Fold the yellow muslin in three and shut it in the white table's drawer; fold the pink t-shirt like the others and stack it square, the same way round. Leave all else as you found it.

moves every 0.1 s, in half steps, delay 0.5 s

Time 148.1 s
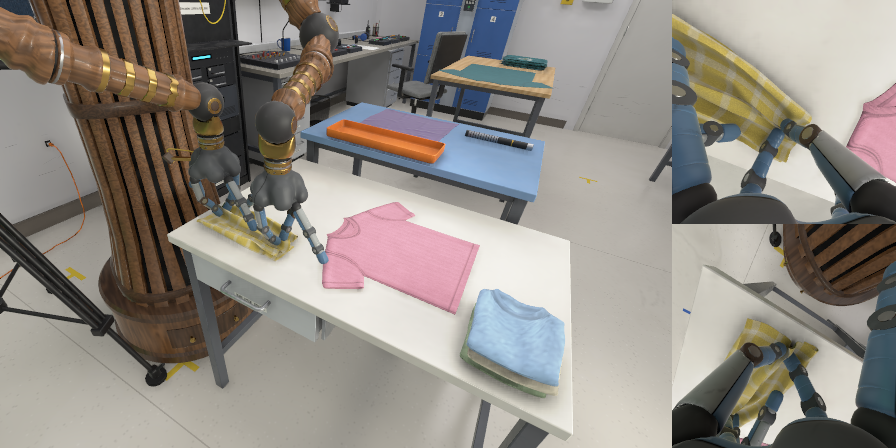C534 R427629445501600500567500574000t500491680i646500657m500511680r354500658e362510381 L471628418500600500568500574000t500506682i646500658m500487681r354500658e486529517

Ri492500506r508500505 Li492500505r503500502
Ri492500505r508500505 Li492500505r502500501
Ri492500505r508500505 Li492500505
Ri493500504r508500505 Li492500505r503500502
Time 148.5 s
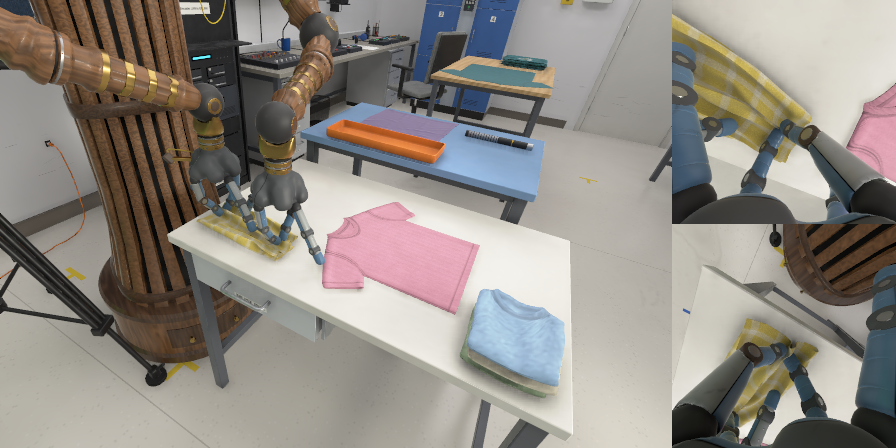C534 R427629445500600500567500574000t500492679i639500664m500510679r362500664e362510381 L471629418500600500568500574000t500505681i638500664m500488680r365500667e486529517

Ri492500504r509500505 Li491500504r505500503
Rr507500504 Li492500504
Ri495500503r505500502 Li494500503r502500501
Ri495500502r503500501 Lr502500501
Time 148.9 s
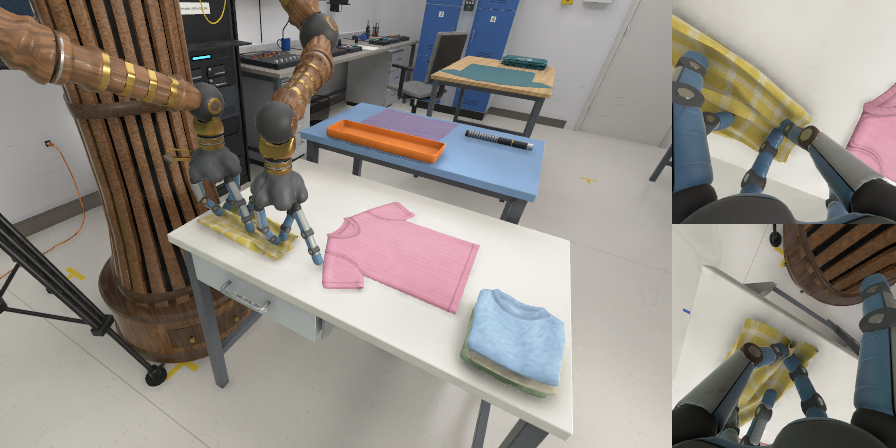C534 R427629445500600500567500574000t500492679i629500671m500510679r372500670e362510381 L471629418500600500568500574000t500505681i628500670m500488680r370500671e486529517

Rr503500501 Lr502500501
Lr502500501
Ri499500500 Lr502500501
Lr502500501
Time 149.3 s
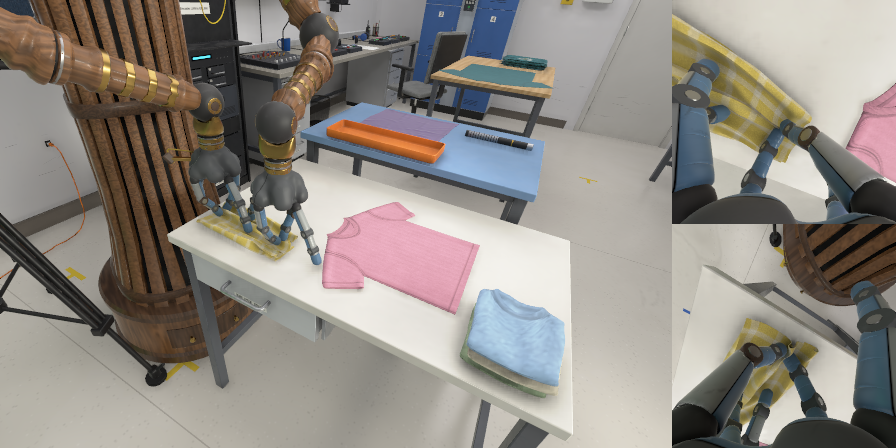C534 R427629445500600500567500574000t500492679i621500675m500510679r381500676e362510381 L471629418500600500568500574000t500505681i618500676m500488680r375500673e486529517

Lr502500501
Lr502500501
Lr502500501
hold
Lr502500500
hold
Lr502500501
Lr503500501
hold
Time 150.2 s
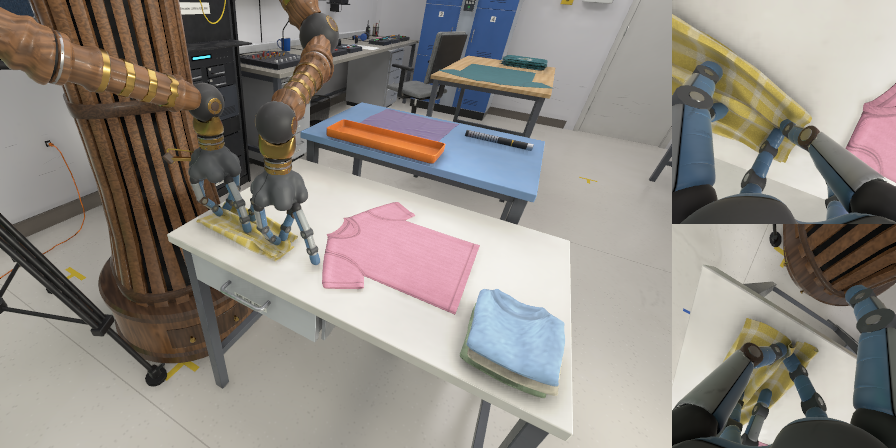C534 R427629445500600500567500574000t500492679i615500677m500510679r384500677e362510381 L471629418500600500568500574000t500505681i615500677m500488680r381500676e486529517

hold
R496504501 L498502500
R496500501 L498500500
R496492499 L498492500
R496482499 L498482500
R495474497 L496474499
R495470497 L495470497
R495470495m500463471 L495468497
R493470495 L495470497
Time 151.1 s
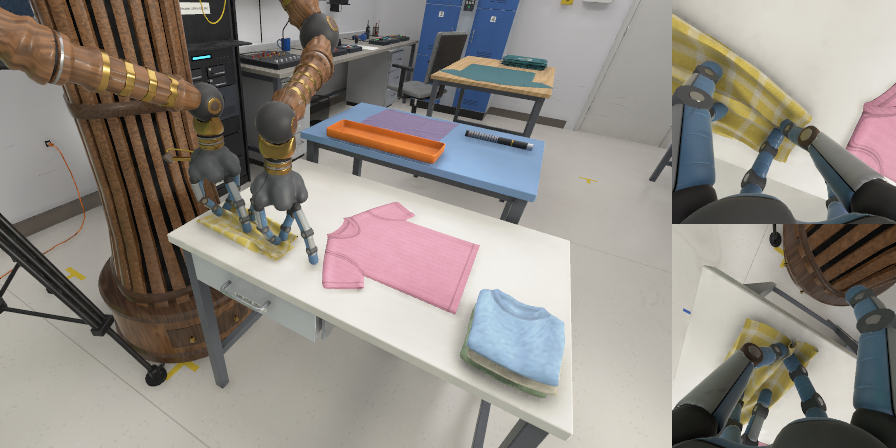C534 R427629445500600500567500574000t500492679i615500677m500510679r384500677e361510381 L471628418500600500568500574000t500505681i615500677m500488680r385500677e486529517

R493470493 L495470495
R495470493e500480486 L495470495
R493472491e500478486 L495470495
R491472491 L493472493
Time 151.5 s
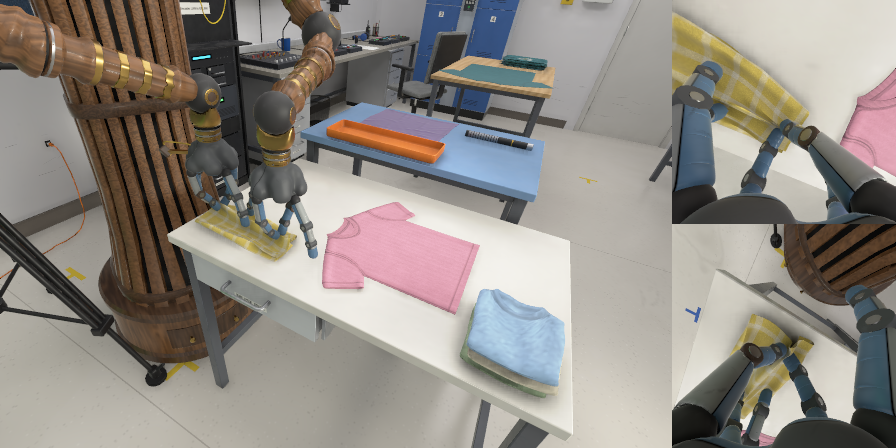C534 R427623444501600500567500574000t500492679i615500677m500510679r384500677e360507378 L470623417500600500568500574000t500505681i615500677m500488680r385500677e487528517

R492472489 L493472493e510488486
R492472489 L493470493
R490472489 L493470491
R490470489 L492470489
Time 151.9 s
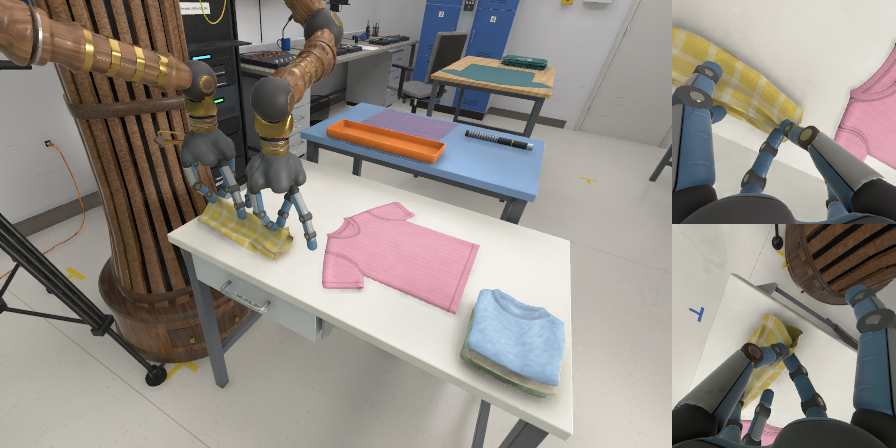C534 R426616442501600500567500574000t500492679i615500677m500510679r384500677e359504375 L470616416500600500568500574000t500505681i615500677m500488680r385500677e489526517

R490470487 L492472489
R490472487 L492472489
R490474487 L492474489
R490478487 L492476489
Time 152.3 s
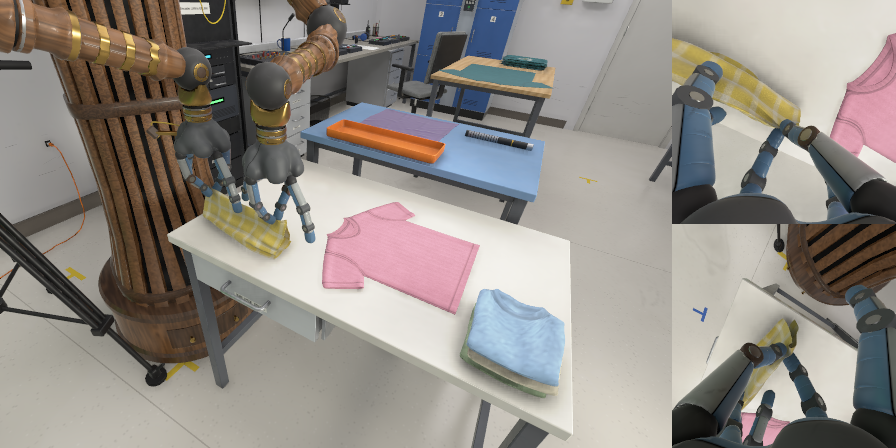C534 R424610440500600500567500574000t500492679i615500677m500510679r384500677e357500372 L469610414500600500568500574000t500505681i615500677m500488680r385500677e491524515

R492484489 L493482493
R495488495 L495488497
L498492498
R498498500 L498496500
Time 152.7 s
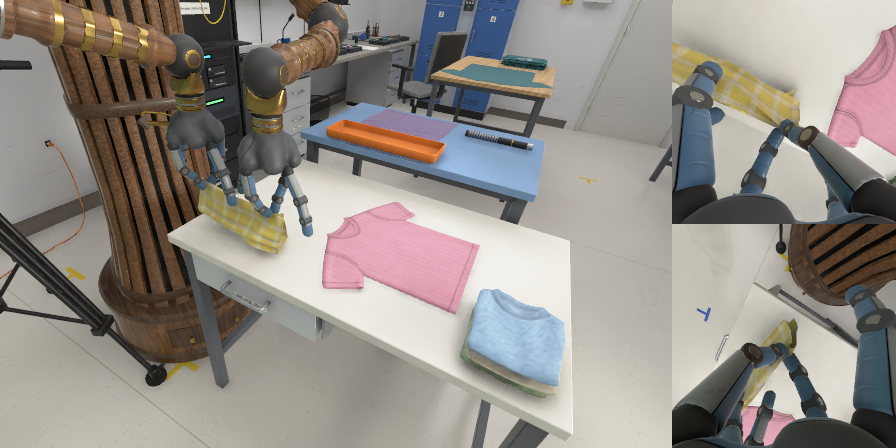C534 R422604437501600500567500574000t500492679i615500677m500510679r384500677e355496368 L467604412500600500568500574000t500505681i615500677m500488680r385500677e492522513

hold
hold
hold
hold
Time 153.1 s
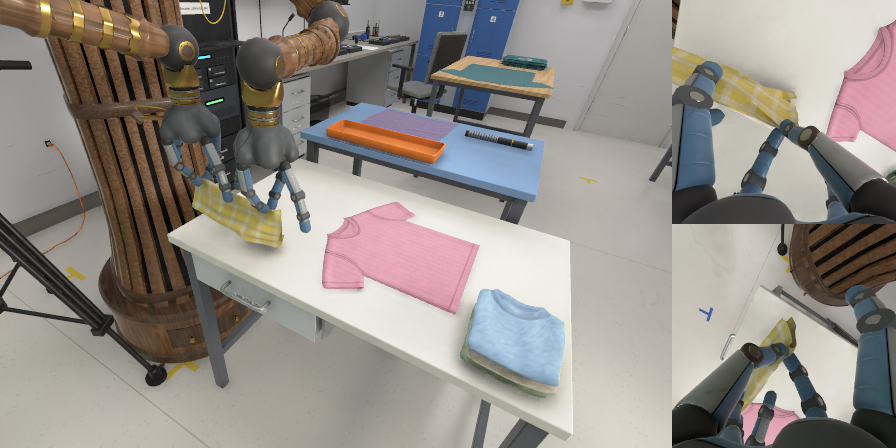C534 R421600435501600500567500574000t500492679i615500677m500510679r384500677e352493366 L466600410500600500568500574000t500505681i615500677m500488680r385500677e492521511

hold
hold
hold
hold
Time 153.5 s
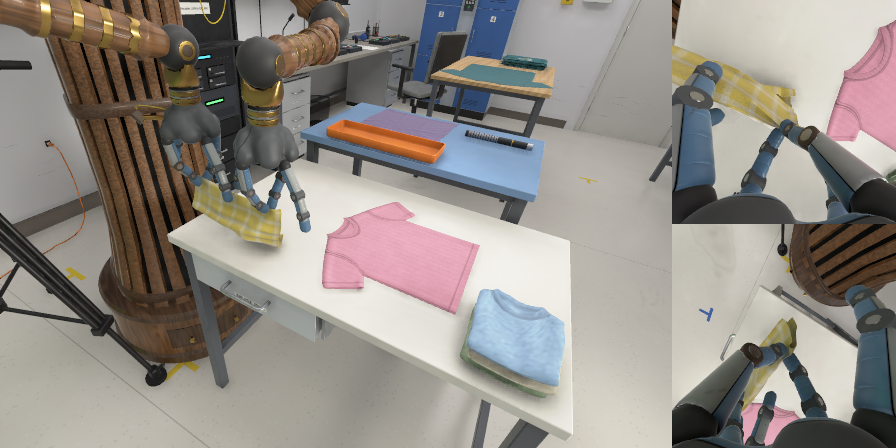C534 R421600435500600500567500574000t500492679i615500677m500510679r384500677e352493366 L466600410500600500568500574000t500505681i615500677m500488680r385500677e492521511

hold
hold
hold
hold
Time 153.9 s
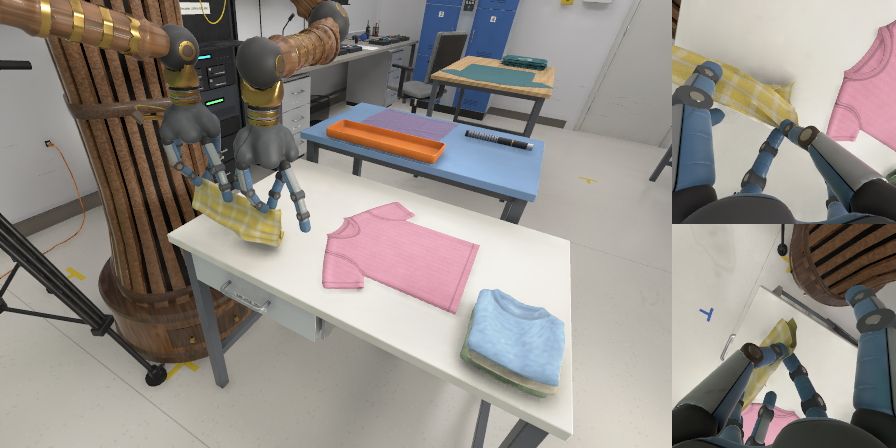C534 R421600435500600500567500574000t500492679i615500677m500510679r384500677e352493366 L466600410500600500568500574000t500505681i615500677m500488680r385500677e492521511

hold
hold
hold
hold
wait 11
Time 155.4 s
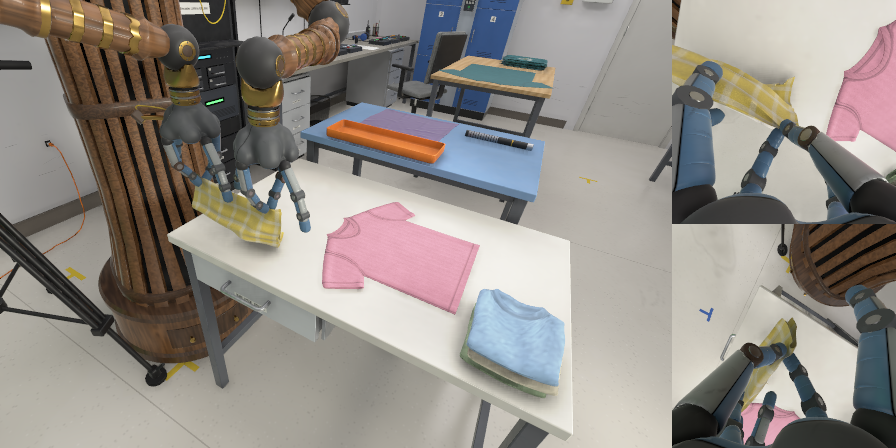C534 R421600435500600500567500574000t500492679i615500677m500510679r384500677e352493366 L466600410500600500568500574000t500505681i615500677m500488680r385500677e492521511

hold
hold
hold
hold
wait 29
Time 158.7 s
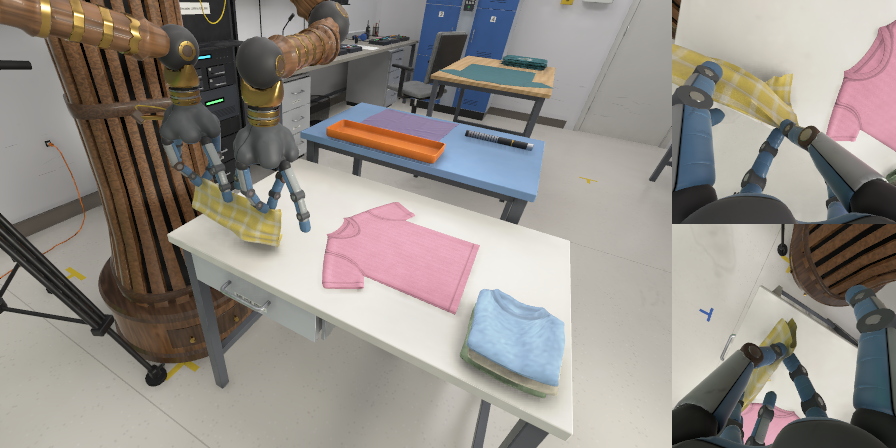C534 R421600435500600500567500574000t500492679i615500677m500510679r384500677e352493366 L466600410500600500568500574000t500505681i615500677m500488680r385500677e492521511

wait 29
R498500498502500500500 L498500500
R495502497504500497500 L496502499502500498500
R493506495505500495500 L495504497
R493508493507500493500 L495508495503500495500
R490512489509500491500e462498489 L493510493505500495500
R488514485511500488500e452500488 L491512491505500495500
R488516484513500488500 L491514491505500493500
R488516484513500488500 L491514491505500493500
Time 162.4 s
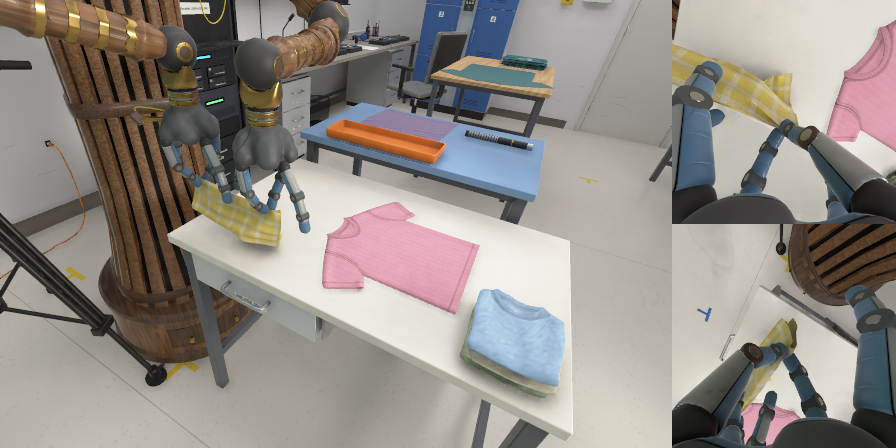C534 R421601434501600502567498574000t500492679i615500677m500510679r384500677e351493366 L466601410501600501568499574000t500505681i615500677m500488680r385500677e492521510

R487518482512500486500 L492516489505500493500
R487518482514500486500 L490516489507500493500
R488518484515500488500 L491516491507500493500
R486520484515502488500 L490516489505500493500
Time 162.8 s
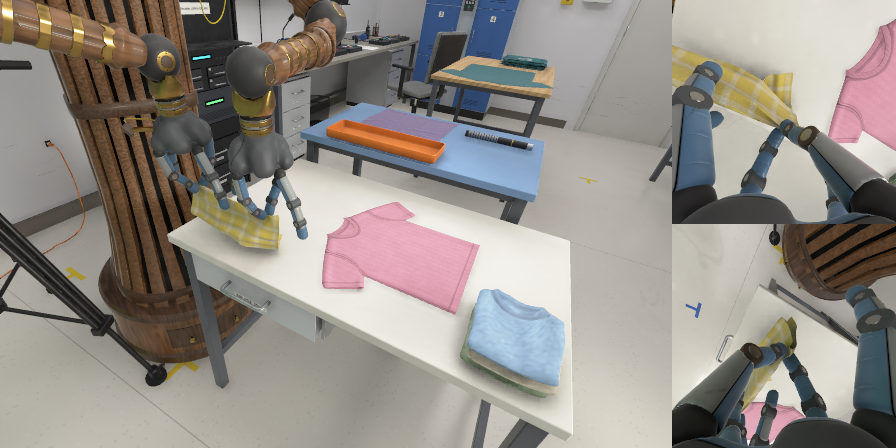C534 R419604432508599509567488573000t500492679i615500677m500510679r384500677e342493363 L465604408504600505567494574000t500505681i615500677m500488680r385500677e491521505

R487520482514502486500 L490518489505500493500
R487520482514500486500 L491516491505500493500
R488520484514498486500 L491516491507500493500
R486520484515500488500 L493518491507500493500
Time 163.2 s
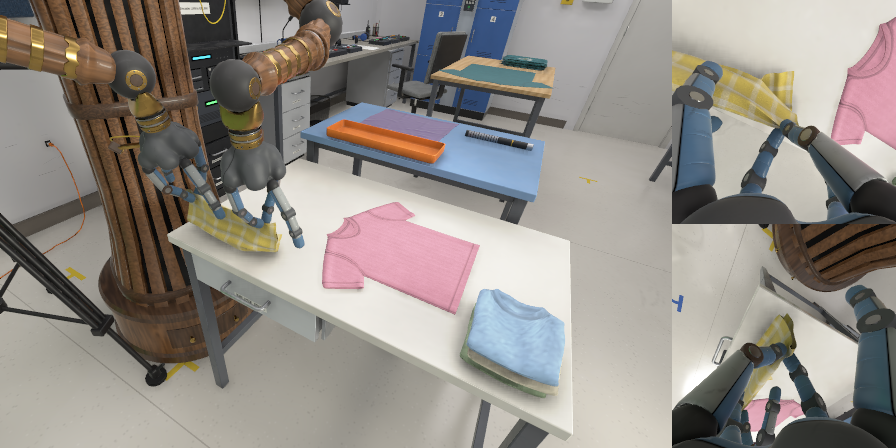C534 R417608428518597519565474572000t500492679i615500677m500510679r384500677e329495362 L463608406509599511567486573000t500505681i615500677m500488680r385500677e488520498

R487518482515500488500 L493518491505500493500
R487520482512500486500e469506506 L491516491505500493500
R489520481512500486500e454526518 L491516493505500493500
R488520485515500488500e449538527 L491514493505500493500
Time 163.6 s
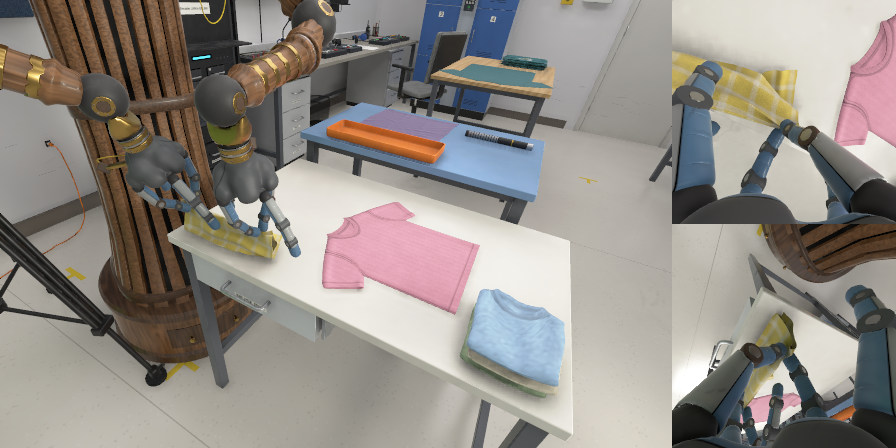C534 R415613424527592530562460568000t500492679i615500677m500510679r384500677e317496362 L462612403514598515566479572000t500505681i615500677m500488680r385500677e484520490

R488518485513500488500e454542533 L493514491505500493500
R490518485511500488500e458540534 L493514491505500495500
R490520485511500490500 L491512493505500495500
R490520485511500490500 L493512493503502495500
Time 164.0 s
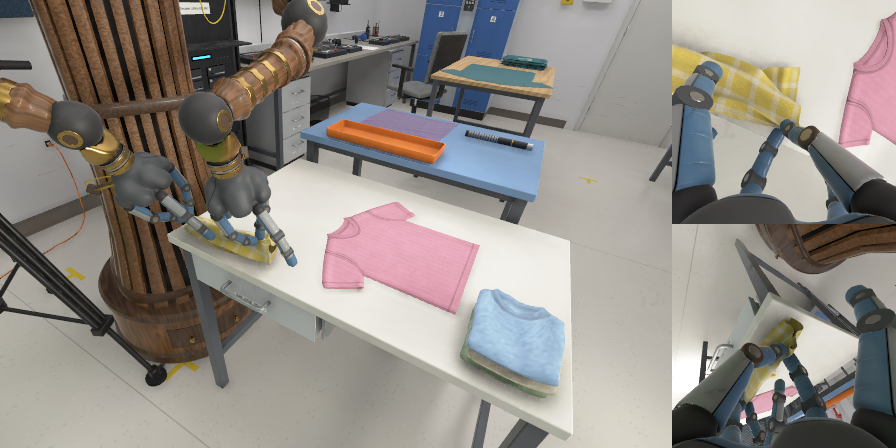C534 R413618419536585539557447563000t500492679i615500677m500510679r385500677e310496362 L460616401519596521565472571000t500505681i615500677m500488680r385500677e479519483

R490518485509500491500 L493512493503502495500
R490516487509500491500 L493510493503500495500
R492516489509500491500e485538536 L493510493503500495500
R492516489507502493500 L493510495503500495500
